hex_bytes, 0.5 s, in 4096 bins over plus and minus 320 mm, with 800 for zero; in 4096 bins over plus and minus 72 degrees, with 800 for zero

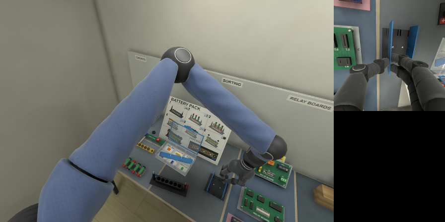R 324 782 372, -15 98 9, -84 -17 51, 0, tips 0 -10 176, 15 9 178, -15 10 178. Base. Camera 845, 1 65 76, 100 -1 0

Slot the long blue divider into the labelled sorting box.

80E7FF82E8017FF80EFFF8008008008008008008008008008008007FF
